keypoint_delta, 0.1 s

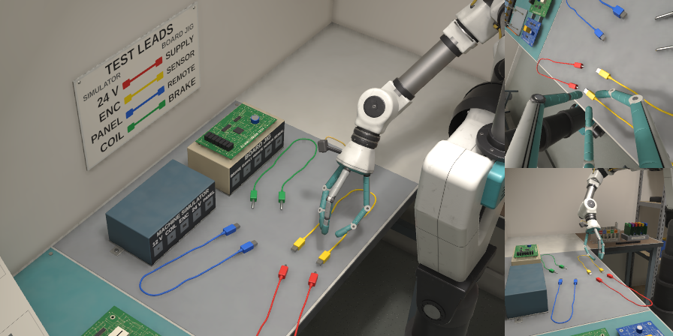R 186 1337 1306, -33 82 -47, 48 57 66, 30, tips 0 -21 199, 19 11 200, -19 11 200. Base. Camera 1407, 1 66 75, 100 -1 0

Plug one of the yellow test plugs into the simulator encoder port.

R499514492497498497501503503t500500500i500500500m500500500
